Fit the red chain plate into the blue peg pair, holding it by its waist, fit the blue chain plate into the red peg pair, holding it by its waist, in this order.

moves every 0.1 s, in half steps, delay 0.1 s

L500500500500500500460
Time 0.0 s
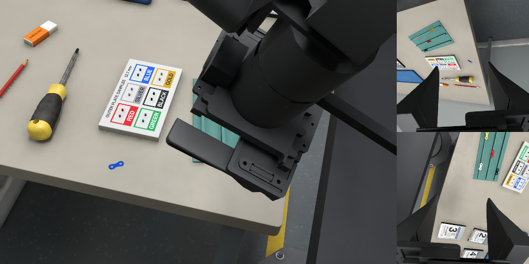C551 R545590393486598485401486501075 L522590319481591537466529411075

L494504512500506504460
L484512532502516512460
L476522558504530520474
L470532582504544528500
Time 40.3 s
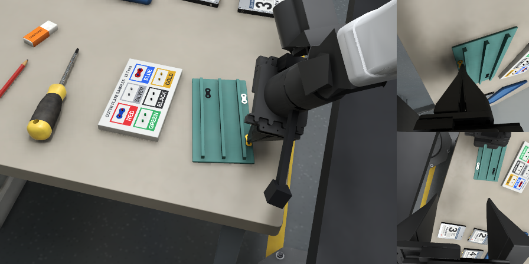C551 R545590393486598485401486501075 L529634359478583551403478494000

hold
hold
L498502502502498498500
L498504504502498494500
L502506504502500494500
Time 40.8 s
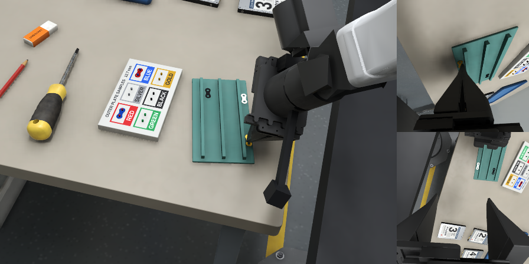C551 R545590393486598485401486501075 L528634359478583551403478493000

L506506506
hold
L508504506
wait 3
L506504506
L510504506502500496500
L512504506
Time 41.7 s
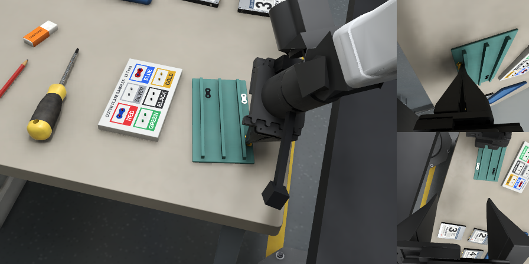C551 R545590393486598485401486501075 L529634359478583551403479494000

L514504504
L516502504
L516502504
hold
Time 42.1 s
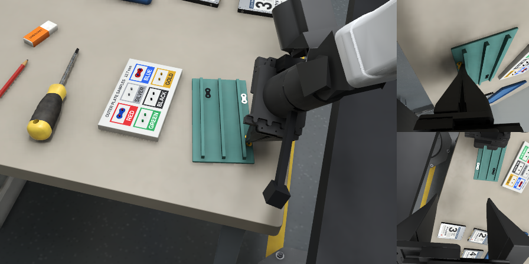C551 R545590393486598485401486501075 L529634359477583551403477494000

L516502502
hold
hold
hold
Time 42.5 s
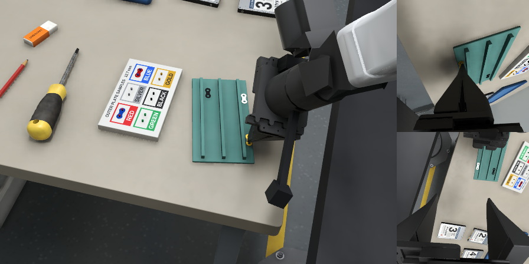C551 R545590393486598485401486501075 L530634360478583552403478493000

L514504500
L516504500
hold
hold
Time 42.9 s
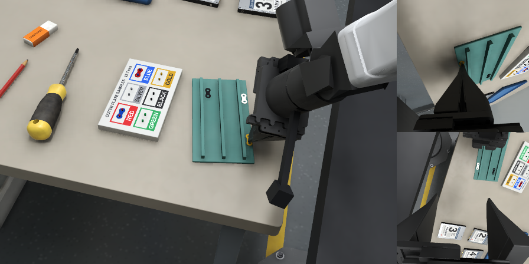C551 R545590393486598485401486501075 L530634360478583552403478494000

hold
hold
hold
L504496494498500492500
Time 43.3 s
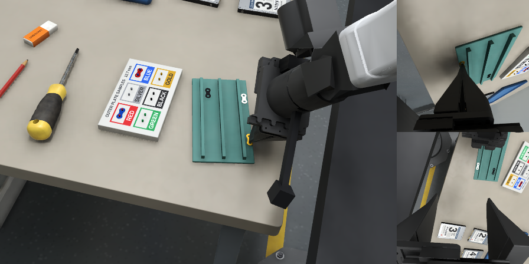C551 R545590393486598485401486501075 L530634360478583552403478493000

L500488488496500490500
L500486488496500478500
L504490492496500466500
L508496498496500458500
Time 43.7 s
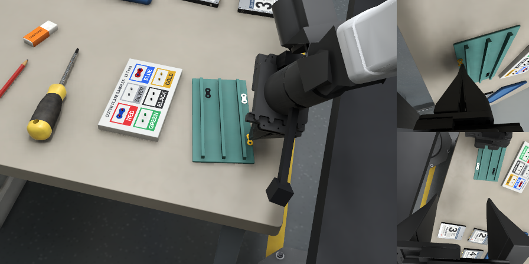C551 R545590393486598485401486501075 L528632359481584552402483491000

L514500502500502456500
L520500504500504460500
L520500506502504466500
hold
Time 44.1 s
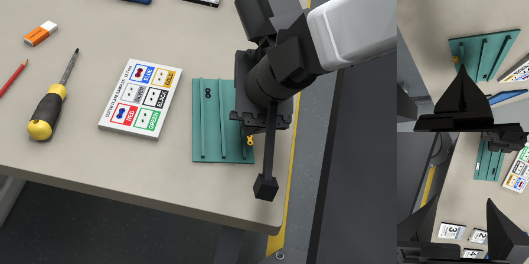C551 R545590393486598485401486501075 L528632360495585552400500491000

hold
hold
hold
hold
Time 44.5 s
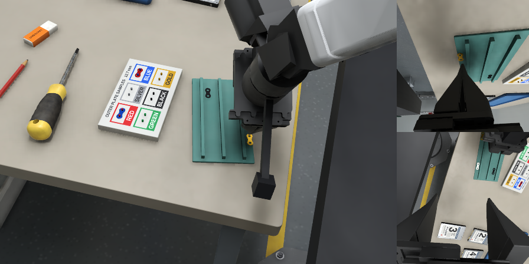C551 R545590393486598485401486501075 L529632361500585553400505493000

hold
hold
L504502500500502496510
L504502502498504496500
hold
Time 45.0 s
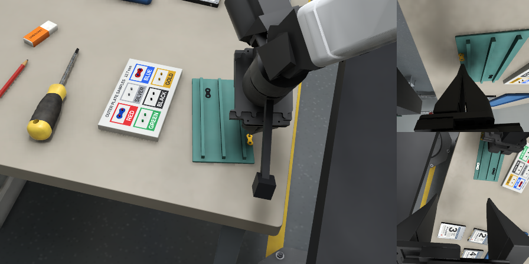C551 R545590393486598485401486501075 L529632361501585553400506493010

hold
hold
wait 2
L504506500500504498500
L504510500
